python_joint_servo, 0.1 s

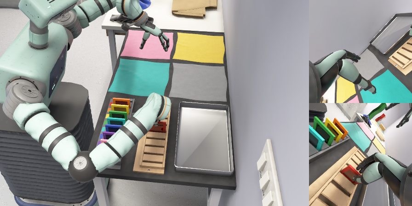R joints 73 54 -39 96 127 -93 -10, 539 -116 78, 0 0 -100, 0 100 0, 16, tips 12 25 105, 18 54 105, 3 54 106. L joints 109 69 -57 123 117 -116 116, 500 137 233, 0 0 -100, -100 0 0, 81, tips 13 10 103, 18 -89 104, 3 -90 105. Torso joints 138. Base. Camera 628 -935 973, -8 71 -70, 99 11 0
right.servo_j([1.277, 0.935, -0.688, 1.676, 2.225, -1.630, -0.180])
right.gripper.move(0.016)
right.move_thumb(0.012, 0.025, 0.105)
right.move_index(0.018, 0.054, 0.105)
right.move_middle(0.003, 0.054, 0.106)
left.servo_j([1.894, 1.207, -1.002, 2.139, 2.046, -2.028, 2.022])
left.gripper.move(0.081)
left.move_thumb(0.013, 0.010, 0.103)
left.move_index(0.018, -0.089, 0.104)
left.move_middle(0.003, -0.090, 0.105)
torso.move(0.138)
base.move(0.000, 0.000, 0.000)

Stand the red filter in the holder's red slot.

right.servo_j([1.272, 0.932, -0.687, 1.677, 2.215, -1.625, -0.185])
right.move_index(0.017, 0.053, 0.105)
